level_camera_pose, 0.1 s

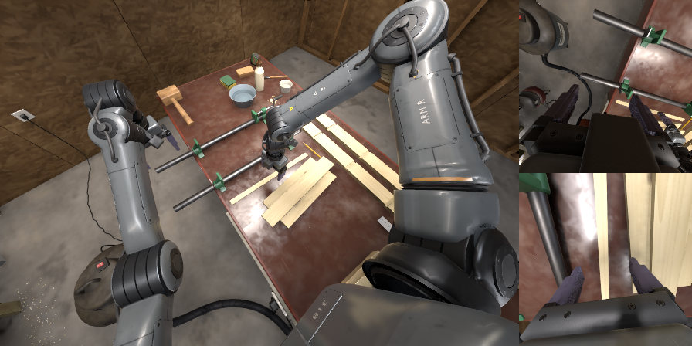R 55 653 358, 0 100 -1, 69 0 -72, 82. L -316 460 310, 0 100 0, 74 0 68, 94. Base. Camera 726, 0 88 47, 100 0 0
R514663339500600499569500428082 L421615327500600500574500568094 B500500500

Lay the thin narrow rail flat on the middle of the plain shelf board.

R514663339500600499569499428082 L422615327500600500574500568094 B511504500
